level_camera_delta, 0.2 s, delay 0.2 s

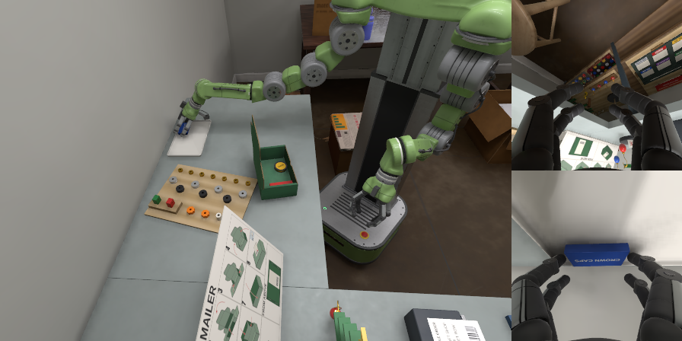R -436 822 1092, -64 77 1, -2 0 -100, 90, tips 19 -53 147, 18 53 146, -18 52 147, -18 -52 147. L 299 810 515, -30 91 -28, 68 0 -73, 40, tips 19 28 146, 18 -28 146, -18 -28 147, -18 28 147. Base. Camera 852, -6 73 68, 100 8 0

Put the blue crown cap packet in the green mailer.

R500502500500500500470t500520499i500473499m500473497r500528497 L500500500500500500501t500500500i500499500m500500500r500500500
